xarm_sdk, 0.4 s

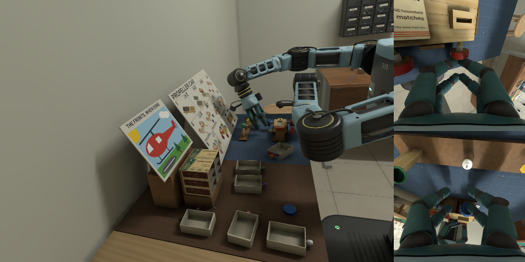R 491 -71 40, -43 15 -89, 2 -98 -17, 29, tips 19 -23 131, 19 22 132, -19 23 132, -19 -22 131. L 338 -85 41, 0 -50 -87, 0 -87 50, 0, tips 18 4 131, 19 -8 131, -19 -6 131, -19 6 131. Base. Camera 407 847 450, 35 -84 -41, -94 -32 -14
right.set_servo_cartesian([490.7, -71.3, 39.8, -168.9, 25.1, 6.0])
right.set_gripper_position(221)
right.move_thumb(18.5, -23.1, 131.4)
right.move_index(18.6, 22.2, 131.6)
right.move_middle(-18.6, 23.0, 131.7)
right.move_ring(-18.6, -22.3, 131.2)
left.set_servo_cartesian([337.5, -85.3, 41.0, 150.1, -0.1, 0.2])
left.set_gripper_position(0)
left.move_thumb(18.3, 3.7, 130.5)
left.move_index(18.6, -8.2, 130.7)
left.move_middle(-18.6, -5.7, 131.2)
left.move_ring(-18.6, 6.0, 131.1)
base.move(0.0, 0.0, 0.0)

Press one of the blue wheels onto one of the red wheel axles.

right.set_servo_cartesian([493.8, -81.9, 33.4, -169.0, 25.2, 5.7])
right.set_gripper_position(297)
right.move_thumb(18.5, -27.9, 131.2)
right.move_index(18.6, 27.3, 131.4)
right.move_middle(-18.6, 29.2, 131.4)
right.move_ring(-18.6, -27.5, 131.7)
left.set_servo_cartesian([337.3, -85.5, 41.0, 150.2, 0.0, 0.2])
left.move_thumb(18.7, 0.2, 129.0)
left.move_index(18.6, -3.2, 128.7)
left.move_middle(-18.6, 0.2, 128.3)
left.move_ring(-18.6, -1.0, 128.1)
